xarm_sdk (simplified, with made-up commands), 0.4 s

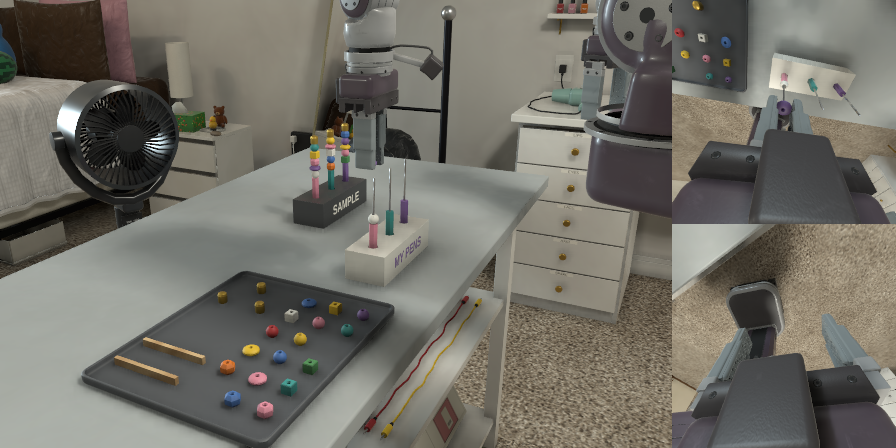R 313 -270 997, 0 0 -100, 0 -100 0, 94. L 455 168 968, -1 0 -100, 31 -95 0, 19. Base. Camera -163 826 1206, 68 -65 -35, -69 -72 -1
right.set_servo_cartesian([313.4, -270.4, 996.9, -179.9, 0.1, 0.0])
right.set_gripper_position(850)
left.set_servo_cartesian([455.5, 168.0, 968.1, 180.0, 0.4, 17.9])
left.set_gripper_position(171)
base.move(0.0, 0.0, 0.0)

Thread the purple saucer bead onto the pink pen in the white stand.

right.set_servo_cartesian([313.5, -270.6, 996.9, -179.9, 0.1, 0.0])
left.set_servo_cartesian([451.2, 166.7, 958.3, 179.9, 0.4, 17.9])
left.set_gripper_position(149)
base.move(0.0, -0.2, 0.0)
